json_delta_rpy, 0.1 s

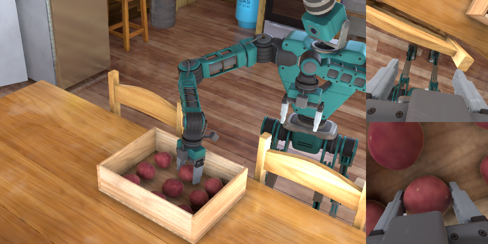R 538 -311 815, 5 -3 -100, -45 -89 0, 74. L 403 7 1039, 0 0 -100, 0 -100 0, 94. Camera 1755 187 1860, -77 -33 -54, -41 91 3

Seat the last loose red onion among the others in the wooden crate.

{"right": {"position": {"x": -0.1, "y": -0.1, "z": -2.3}, "grip": 0.73}}
